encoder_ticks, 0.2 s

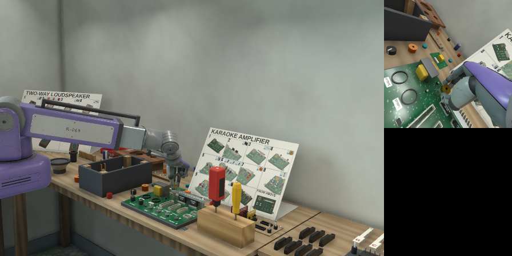R joints 28 78 62 35 -60 -67, 612 -187 78, 0 1 -100, 90 44 0, 17, tips 14 32 121, 24 65 123, 6 63 122, -8 28 64, -17 31 56. Torso joints 690. Base. Camera -519 -1331 646, 72 67 -21, 69 -73 3
2368,2937,62,2443,1369,1286,17,14,32,121,24,65,123,6,63,122,-8,28,64,-17,31,56,690,0,0,2048

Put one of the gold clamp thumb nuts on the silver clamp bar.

2320,2924,21,2271,1552,1678,2,18,45,117,23,60,121,6,55,119,-8,28,64,-17,31,57,690,0,0,2048
